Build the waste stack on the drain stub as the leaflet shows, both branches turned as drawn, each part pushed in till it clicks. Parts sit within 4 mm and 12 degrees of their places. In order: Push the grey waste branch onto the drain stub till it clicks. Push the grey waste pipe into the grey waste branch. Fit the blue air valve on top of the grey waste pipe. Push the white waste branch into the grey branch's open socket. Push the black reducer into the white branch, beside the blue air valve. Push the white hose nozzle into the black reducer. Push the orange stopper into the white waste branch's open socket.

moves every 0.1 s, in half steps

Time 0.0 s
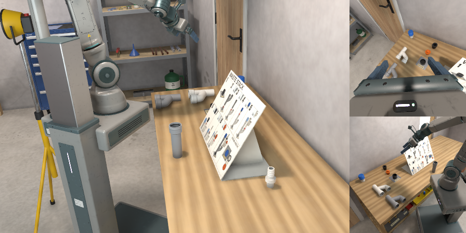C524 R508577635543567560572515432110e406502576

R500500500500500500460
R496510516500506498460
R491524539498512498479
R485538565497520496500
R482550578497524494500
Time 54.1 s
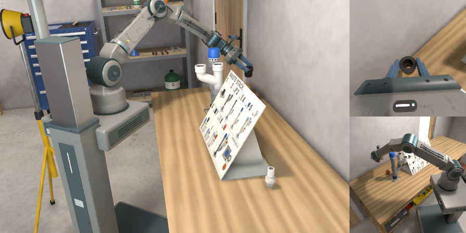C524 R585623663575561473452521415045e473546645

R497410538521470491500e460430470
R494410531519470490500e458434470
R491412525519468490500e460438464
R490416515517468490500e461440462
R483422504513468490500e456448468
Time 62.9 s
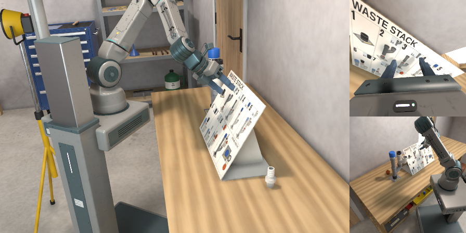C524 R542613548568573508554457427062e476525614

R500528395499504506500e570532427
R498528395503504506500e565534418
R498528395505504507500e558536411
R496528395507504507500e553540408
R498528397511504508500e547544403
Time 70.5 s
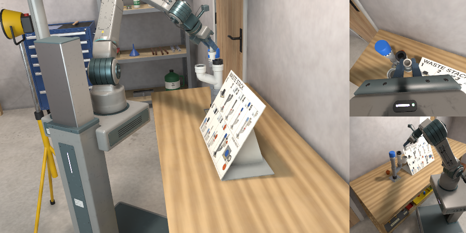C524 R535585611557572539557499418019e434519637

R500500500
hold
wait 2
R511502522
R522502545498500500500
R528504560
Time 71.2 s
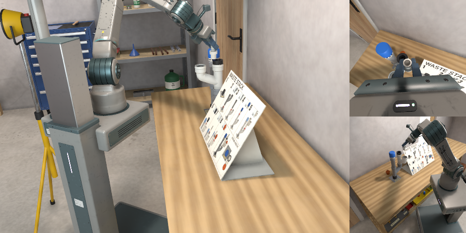C524 R537585615557572539557499418019e434520639

R529504558e502522529
R522512543
R513522526
R505524511
R502522500
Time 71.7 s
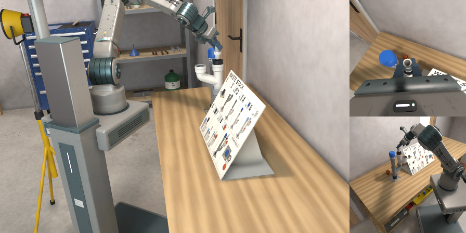C524 R542589625557572539557499418019e435524644

R500522500
R500524500
R500524500
R500522500
R500516500
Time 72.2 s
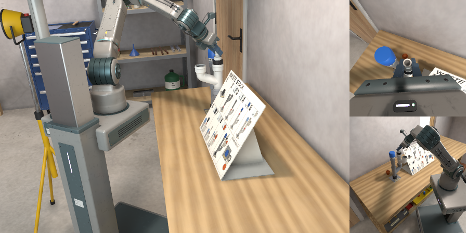C524 R542595625557572539557499418019e437525644

hold
hold
R500518500
R500524500
R500532502
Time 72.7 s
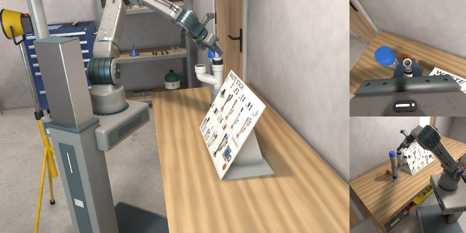C524 R542595625558571540557499418019e438525644

R500538502e514516514
R502538502
hold
hold
R500524502
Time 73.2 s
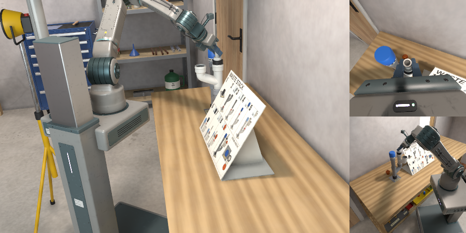C524 R542595625559570540557499418019e438525645

R500512502
R498504500
R498496500
hold
R498494498
hold
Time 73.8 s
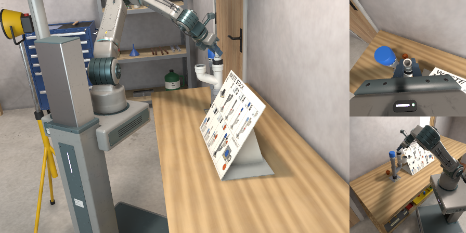C524 R542595625557572539557499418019e437525644

hold
R498494498
R500494500
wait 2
R498494500500500500540
R498494500500500500540
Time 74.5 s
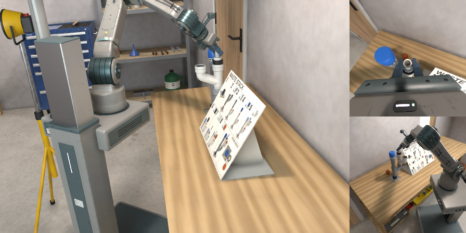C524 R542594625558572539557499418040e437525644

R498496500498500502538
hold
hold
hold
R491486495
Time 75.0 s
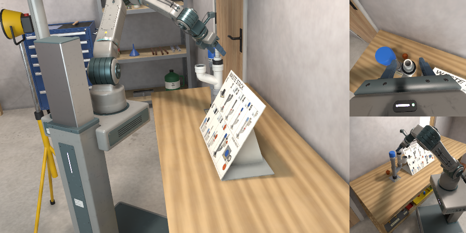C524 R542594625557573539557499418062e437525644

R478462487e471488492
R458450498504504497500e439492500
R439456530511510493500e407506516
R433476562515516492500e387526533
R437494580517520490500e381546545
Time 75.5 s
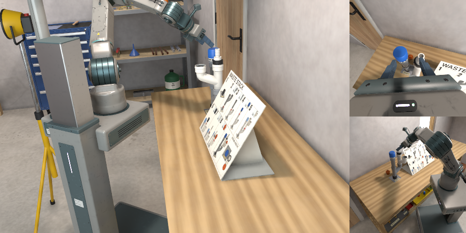C524 R529584632564566539550503414062e419526647

R446510588518522488500e383564549
R453522593516524488500
R464534592516528488500
R476546588515532490500
R494560578513534492500
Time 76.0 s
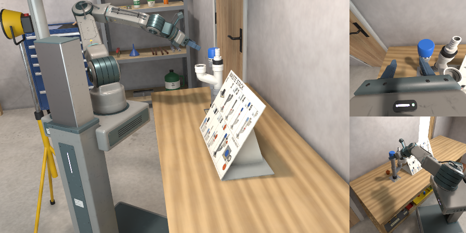C524 R519592657579553531528513405062e390546658

R513574568509534493500e469590538
R533582555505532495500e503578541
R547586539502532498500e531556536
R557588524500530500500e556532532
R564588517498528502500e577506526
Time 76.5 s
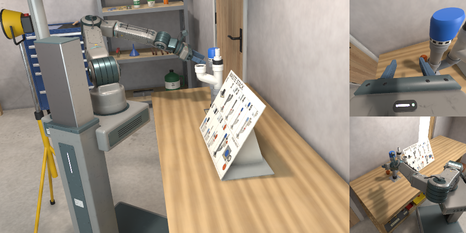C524 R529615668586550508500516401062e393563668

R567588511497528504500e608458510
R568588507497528506500e645416487
R568582505497530506500e676408467
R566574505497534506500e678440463
R559564500499536510500
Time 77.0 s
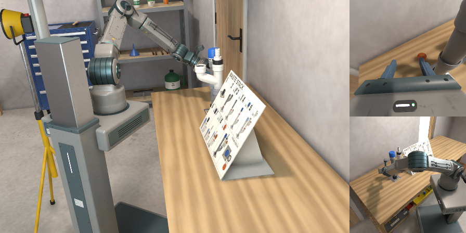C524 R548637670582554482470513405062e431548665

R549554492498536512500
R538538485500536514500
R527522479500534516500
R517508476502534518500
R511500475502534516500
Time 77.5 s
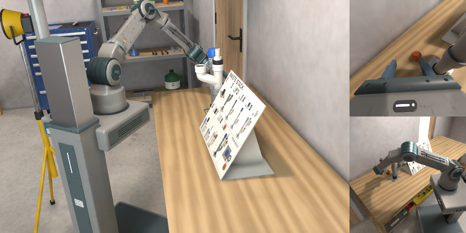C524 R557644665564564457440507420062e459550657

R507502475502534514500
R505510476502534514500e555520477
R505522480500530512500e555526477
R504532486501522506500e549530484
R499530494500514502500e531526492
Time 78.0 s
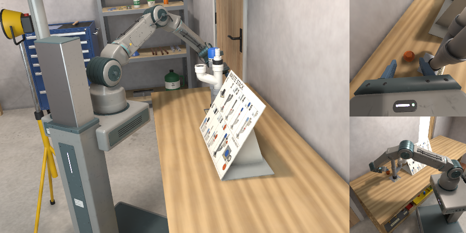C524 R558649660545570444421501438062e473555651

R498516500500508500500
R500506500
hold
hold
hold
R512518485
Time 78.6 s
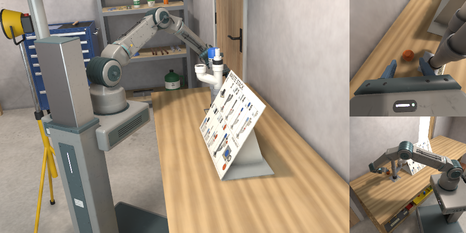C524 R558650660544569443420501440062e475557651

R522538469
R530550458
R530548460
R523540467
R517530476
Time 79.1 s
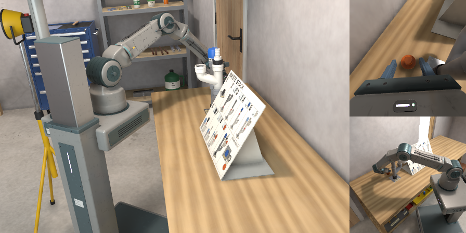C524 R564661650544569443420501440062e481564649

R510516487
R505506493
hold
R500500500
hold
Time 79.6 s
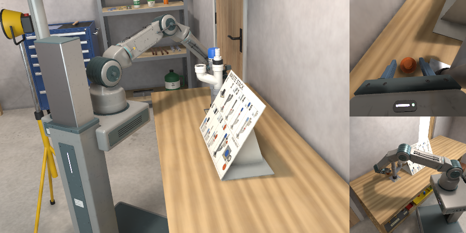C524 R566664649544569443420501440062e482566649

hold
R500500500500500500460
R500500500500500500460
R500500500500500500460
R500500500500500500475
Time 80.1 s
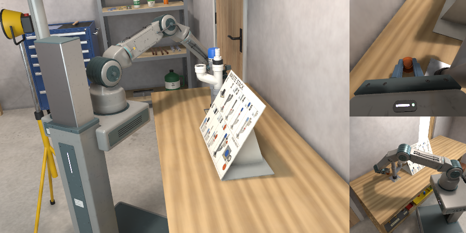C524 R566664649544569443420501440025e482566649

hold
hold
R500496502
R502476518
R507454539500498500500
R521438557500496500500
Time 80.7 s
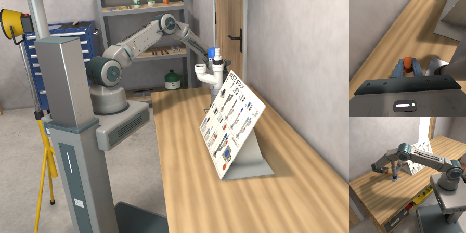C524 R567657654544569443420501439024e481564649

R537436568500494498500
R553440570502490498500
R561444571502486498500
R563442571501484496500
R557440570501484494500
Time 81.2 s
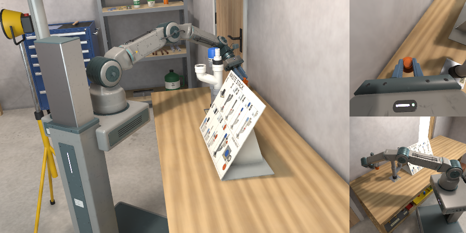C524 R581641673551569449427503431024e486573648

R542434566501482494500
R526428562501482494500
R503424555501482494500
R480422546501482496500
R453418536501482496500
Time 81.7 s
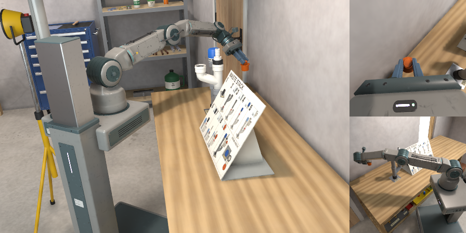C524 R583624687561567457438505422024e485576650

R433426521500484498500
R418436507500486498500
R409442498500488498500
R406448492500490500500
R405454487498492500500
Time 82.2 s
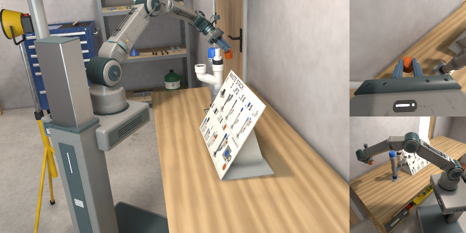C524 R560606688567566466450507414024e466542647

R405458483498492500500
R404458481498492500500
R404458477498492502500
R407458471498492502500
R410460464498492500500
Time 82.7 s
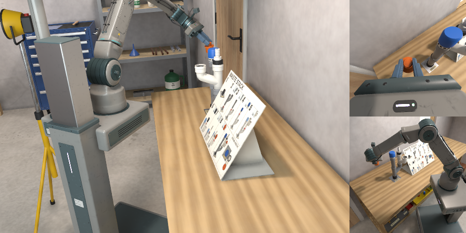C524 R537596683570565471456507410024e448521635

R411462456498490500500
R416464447498488502500
R424468435499488504500
R435474425497488504500
R447480412497488504500
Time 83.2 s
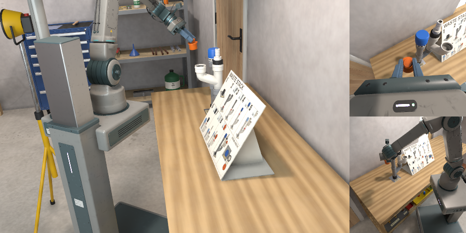C524 R515587665572566479467505406024e434507614

R462488406497488504500
R475494398497488506500
R487500397497488506500
R497506399497488506500
R502514411497490504500
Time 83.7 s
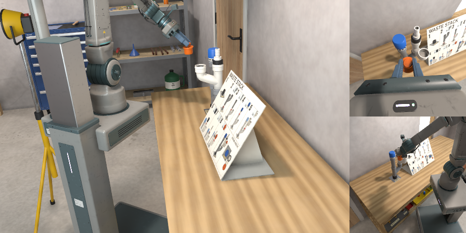C524 R510586639571569486478502402024e425501588

R503522430497494504500
R502520458498496502500
R500514482
R501506496
R500504500
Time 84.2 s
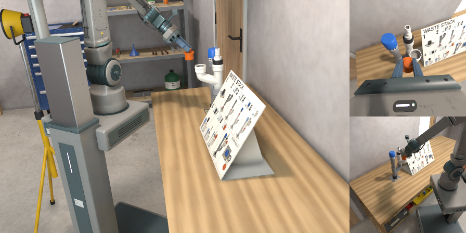C524 R511590631571570487481501402024e423500582

hold
hold
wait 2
R518502484
R534502468500500502500
R546502460
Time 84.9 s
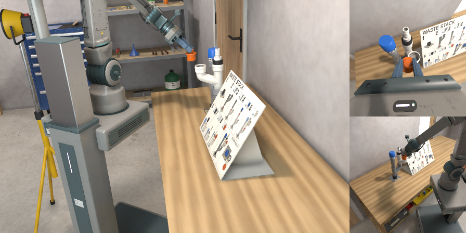C524 R514591628570570486481500402024e423500582

R546504460
R536512469498500500500
R523520479
R511522491
R503522496
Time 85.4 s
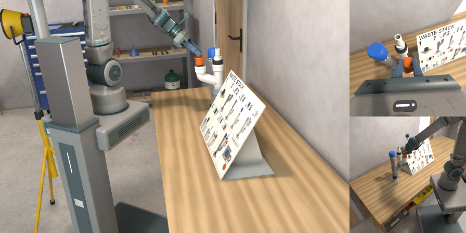C524 R522594621570570486481499402024e426500585

R500522498
R500522500
R500524500
R498526500500500502500
R498524500
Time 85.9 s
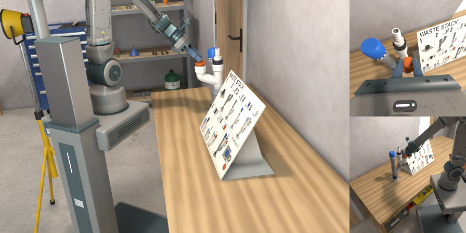C524 R522601621570570486481499402024e428501589

R498518500
R498512500
hold
hold
R500512500
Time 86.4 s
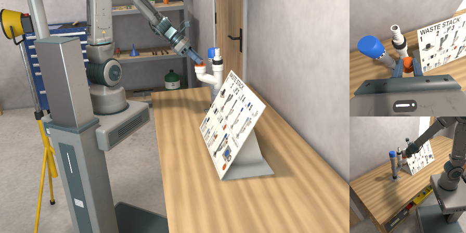C524 R522602621570570486481500402024e429501590

R500518500
R500524500
R500528500
R500530500
R500528500
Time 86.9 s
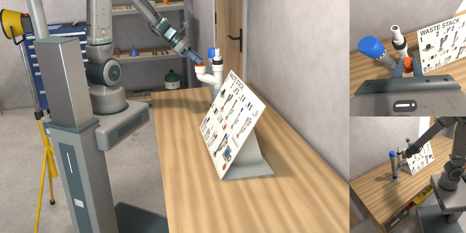C524 R522603621572568486481501402024e430501591

R500520500
R500508500
R500502500
R500496500
R500494500
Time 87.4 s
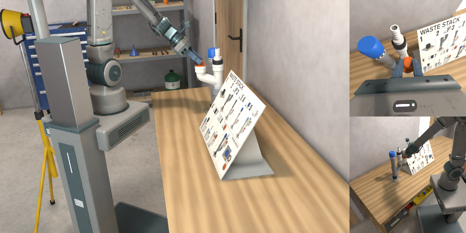C524 R522603621570570486480500402024e429501590

R498494500
hold
hold
R498494500498498500538
hold
hold
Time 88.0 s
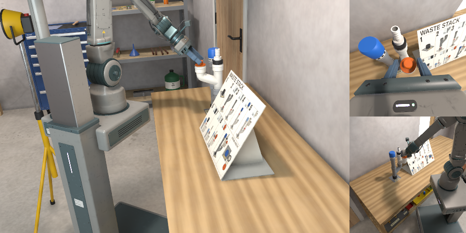C524 R522602621570570486481500402062e429501590

hold
R492490503
R475466507
R461452523500504500500
R453452550500508500500
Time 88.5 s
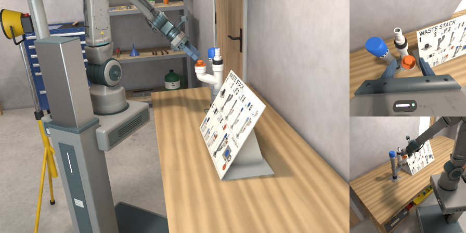C524 R518596623570570486480500402062e425500585

R458468575500510500500
R464484590500512500500
R467494595500514500500
R469496599500514500500
R469496597500514500500
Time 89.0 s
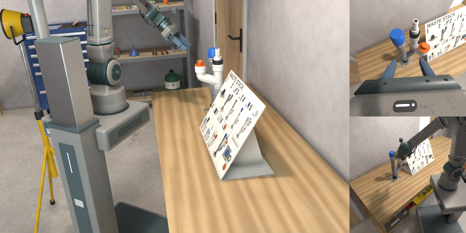C524 R508591643568570479470500404062e428502596

R469496597500514500500
R469496595500512500500
R472498591500512500500
R476498575500512500500
R482498556500508500500
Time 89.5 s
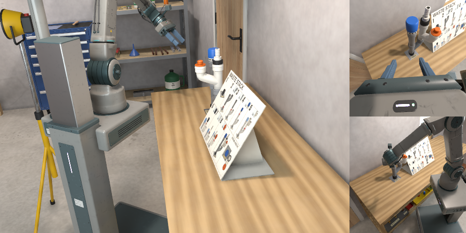C524 R500590668565570471459500409062e432507616

R489498535500504500500
R494498517
hold
hold
hold
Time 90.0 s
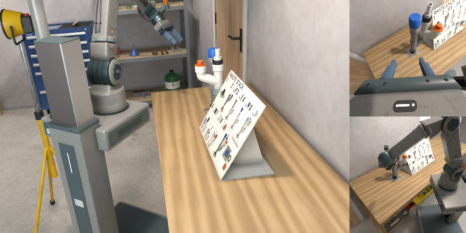C524 R498589675564570469456500410062e432509620

hold
hold
hold
hold
hold
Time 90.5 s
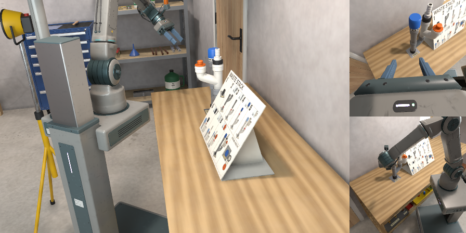C524 R498589675564570469456500410062e432509620

hold
hold
hold
hold
hold
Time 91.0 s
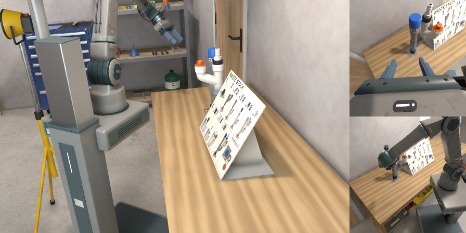C524 R498589675564570469456500410062e432509620

done
